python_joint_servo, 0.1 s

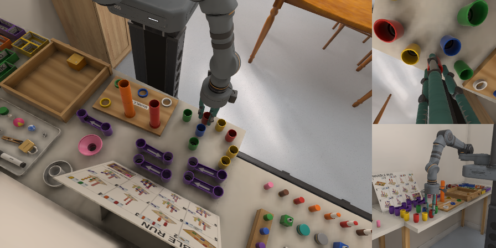R joints 5 -88 67 92 -6 24 7, 261 383 40, 0 1 -100, 94 -35 -1, 35. Torso joints 862. Base. Camera 747 394 791, -49 -9 -87, -36 93 11
arm.servo_j([0.079, -1.535, 1.166, 1.606, -0.098, 0.417, 0.128])
arm.gripper.move(0.035)
torso.move(0.862)
base.move(0.000, 0.000, 0.000)

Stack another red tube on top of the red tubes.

arm.servo_j([0.083, -1.539, 1.129, 1.626, -0.103, 0.435, 0.125])
arm.gripper.move(0.029)
